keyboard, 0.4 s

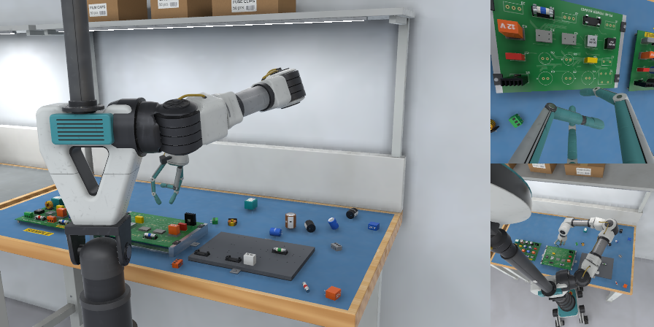R -271 517 1530, -25 97 6, -57 -19 80, 56, tips 0 53 154, 21 13 200, -21 12 200. Base. Camera 599, -1 25 97, 100 2 0

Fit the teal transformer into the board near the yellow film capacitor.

> d81 r6 w39 k5 e17 l3 x1
